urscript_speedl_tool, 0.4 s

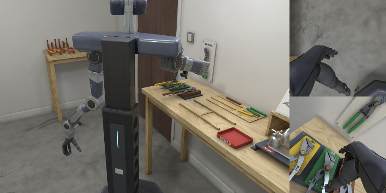R 272 666 1802, 3 100 1, 87 -3 50, 69, tips 15 -12 123, 15 101 125, 7 44 74, -10 40 66, -21 39 60. L -504 1116 1507, 42 88 -22, 79 -48 -39, 96, tips 15 12 123, 21 -106 124, 4 -106 125, -13 -107 122, -28 -104 102. Base. Camera 1612, 0 41 91, 100 0 0

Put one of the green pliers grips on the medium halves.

speedl(in_tool([-0.168, 0.055, -0.003, 0.00, 0.00, 0.02]), a=5) # right
rq_move(141) # right
set_thumb([0.000, 0.050, 0.003]) # right
set_index([0.000, -0.043, 0.000]) # right
set_middle([0.000, 0.000, 0.000]) # right
set_ring([0.000, 0.000, 0.000]) # right
set_little([0.000, 0.000, 0.000]) # right
speedl(in_tool([0.000, 0.000, 0.000, 0.00, 0.00, 0.00]), a=5) # left
rq_move(0) # left
set_thumb([0.000, 0.000, 0.000]) # left
set_index([0.000, 0.000, 0.000]) # left
set_middle([0.000, 0.000, 0.000]) # left
set_ring([0.000, 0.000, 0.000]) # left
set_little([0.000, 0.000, 0.000]) # left
set_base([0.000, 0.000, 0.000])
